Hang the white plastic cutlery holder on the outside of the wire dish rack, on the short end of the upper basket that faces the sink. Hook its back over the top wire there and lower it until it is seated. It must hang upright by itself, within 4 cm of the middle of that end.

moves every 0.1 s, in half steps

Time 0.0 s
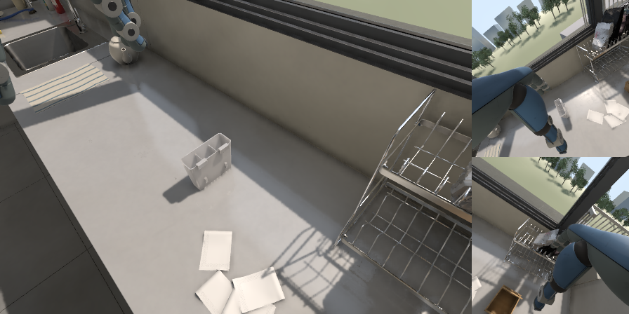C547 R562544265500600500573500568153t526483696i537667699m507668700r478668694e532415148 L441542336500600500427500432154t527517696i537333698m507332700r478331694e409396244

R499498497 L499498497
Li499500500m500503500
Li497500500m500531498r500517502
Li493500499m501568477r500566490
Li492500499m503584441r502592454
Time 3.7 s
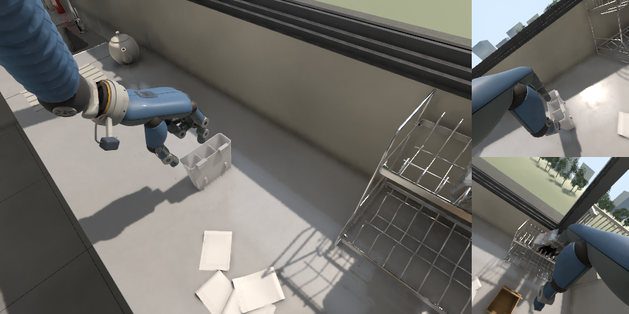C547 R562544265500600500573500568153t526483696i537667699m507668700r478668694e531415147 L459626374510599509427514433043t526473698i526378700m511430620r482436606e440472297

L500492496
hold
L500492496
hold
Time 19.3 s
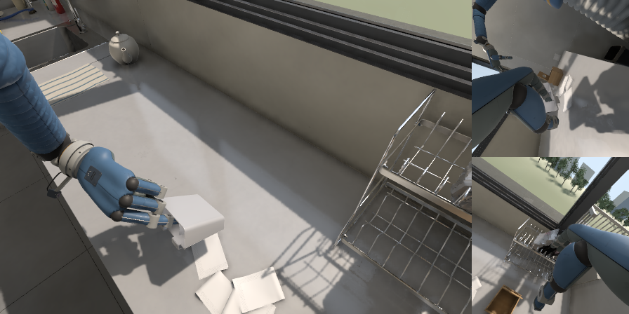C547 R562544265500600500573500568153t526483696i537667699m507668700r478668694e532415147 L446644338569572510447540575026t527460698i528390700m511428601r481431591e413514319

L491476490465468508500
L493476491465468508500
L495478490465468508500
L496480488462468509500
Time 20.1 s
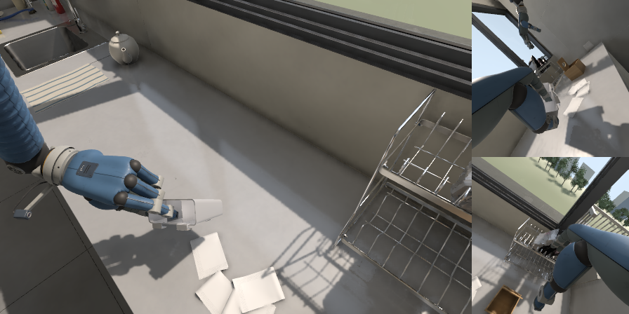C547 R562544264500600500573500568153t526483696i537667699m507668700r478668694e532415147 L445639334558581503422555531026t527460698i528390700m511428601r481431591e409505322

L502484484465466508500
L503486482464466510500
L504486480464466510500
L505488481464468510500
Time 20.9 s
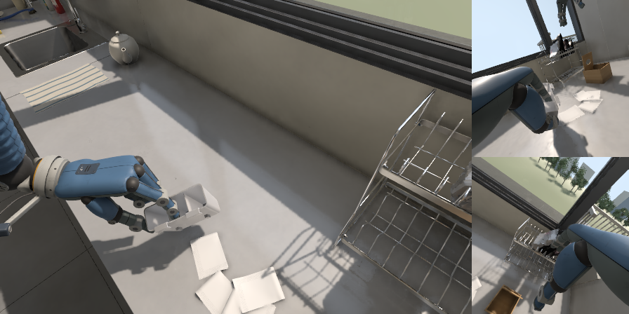C547 R562544264500600500573500568153t526483696i537667699m507668700r478668694e532415147 L446637329550586488415547478026t527460698i528390700m511428601r481431591e407496324

L507490481464466510500
L508492479464466510500
L509492478466466510500
L511492476466468510500
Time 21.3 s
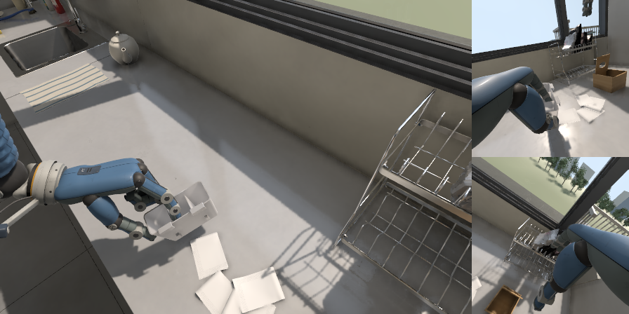C547 R562544265500600500573500568153t526483696i537667699m507668700r478668694e532415147 L447636326549585481418537456026t527460698i528390700m511428601r481431591e406491324

L510492474466468510500
L513492473464468510500
L513494471464468510500
L510494474471474508500
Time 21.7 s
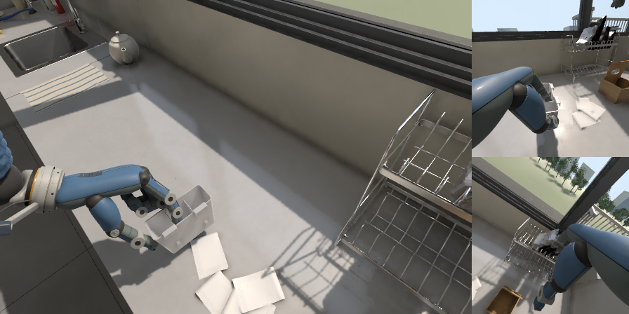C547 R562544264500600500573500568153t526483696i537667699m507668700r478668694e532415147 L449636322548584473427522436026t527460698i528390700m511428601r481431591e406487324

L507494481
L502496488
hold
L501496496500500500500
hold
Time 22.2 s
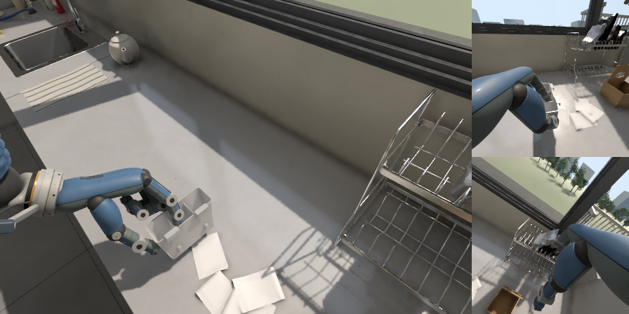C547 R562544265500600500573500568153t526483696i537667699m507668700r478668694e532415147 L450636319548582470431515429026t527460698i528390700m511428601r481431591e406485323

L503492499
L513472505
L527446513
L545416522502500501500
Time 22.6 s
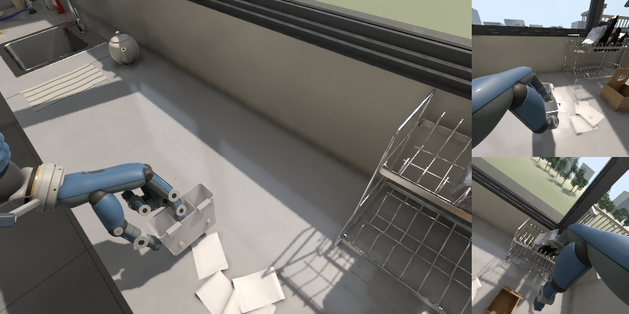C547 R562544265500600500573500568153t526483696i537667699m507668700r478668694e532415147 L452633321549582470431515429026t527460698i528390700m511428601r481431591e407482323

L560398528
L572388535503498503500
L580386538e532386450
L587390540505500504500e534394445
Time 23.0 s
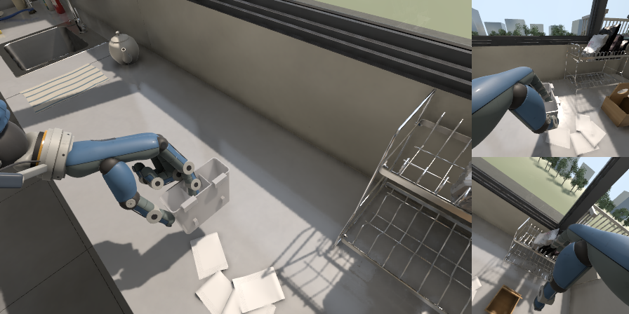C547 R562544264500600500573500568153t526483696i537667699m507668700r478668694e532415147 L462617326547583471431514429026t527460698i528390700m511428601r481431591e410464318

L592394544505500504500e533406444
L597400549507500503500
L601406550507498503500
L604414551507498503500
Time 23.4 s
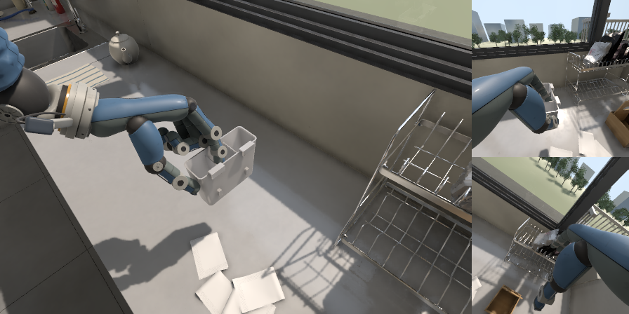C547 R562544265500600500573500568153t526483696i537667699m507668700r478668694e531415147 L479600335545585473431514429026t527460698i528390700m511428601r481431591e414449309

L607422555507498503500
L613428557507498503500
L617436558509498504500e542488463
L621444558509496504500e547502467
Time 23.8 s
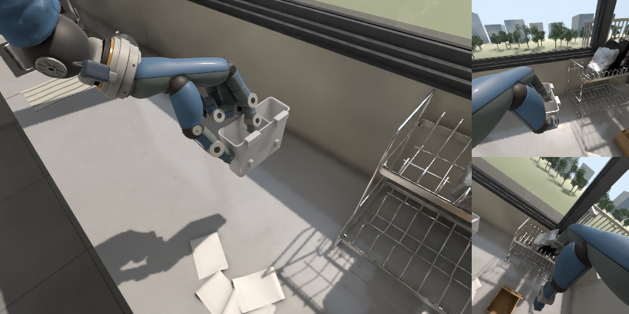C547 R562544265500600500573500568153t526483696i537667699m507668700r478668694e531415147 L497590345542587476431514429026t527460698i528390700m511428601r481431591e417441302

L624450557509496504500e549516474
L628456552e546526481
L627458547510496502500e546536486
L632462536e548542487
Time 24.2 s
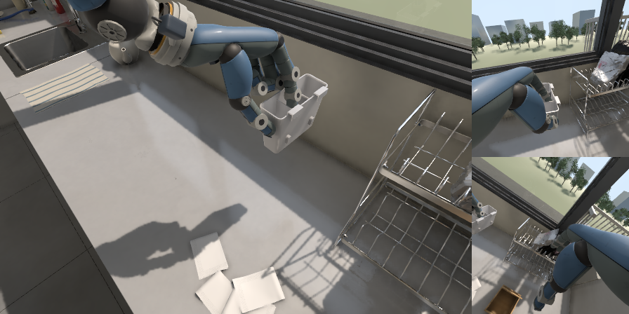C547 R562544264500600500573500568153t526483696i537667699m507668700r478668694e531415147 L517584354540589478431514429026t527460698i528390700m511428601r481431591e423442299

L634464526510496502500e553548486
L638468509e557552481
L639472490508498501500
L633480468
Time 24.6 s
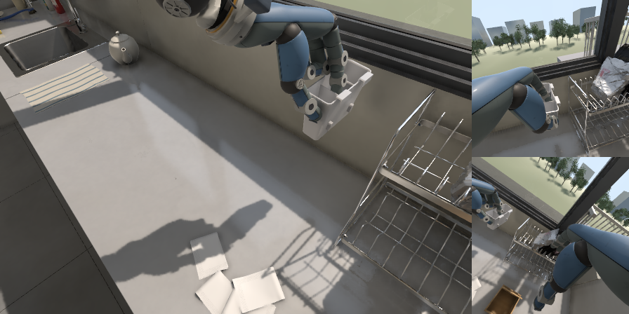C547 R562544264500600500573500568153t526483696i537667699m507668700r478668694e531415147 L536580356538590480431514429026t527460698i528390700m511428601r481431591e429447296

L622486451507498498500
L597492443
L572496447
L543498461503498497500
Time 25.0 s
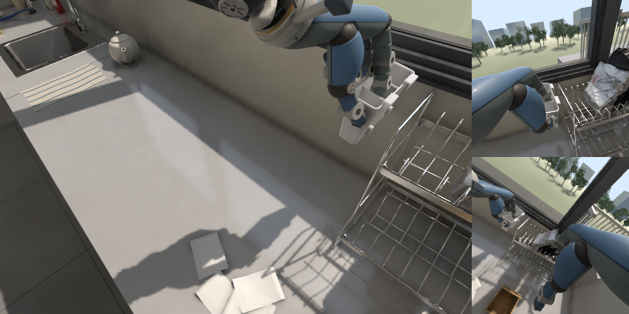C547 R562544264500600500573500568153t526483696i537667699m507668700r478668694e531415147 L555578348538591483431515429026t527460698i528390700m511428601r481431591e437450290

hold
hold
hold
hold
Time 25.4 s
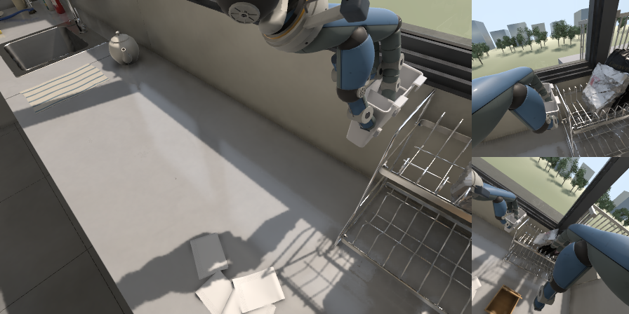C547 R562544264500600500573500568153t526483696i537667699m507668700r478668694e531415147 L557578347539591484432516429026t527460698i528390700m511428601r481431591e441451287

hold
L507502483
L516506474
L523510468
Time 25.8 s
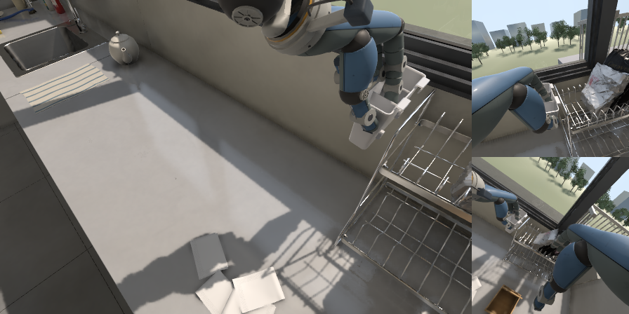C547 R562544264500600500573500568153t526483696i537667699m507668700r478668694e531415147 L558579345539591483432516429026t527460698i528390700m511428601r481431591e442452286

L521508469
L514506475500500500500
L507504481
L500504489
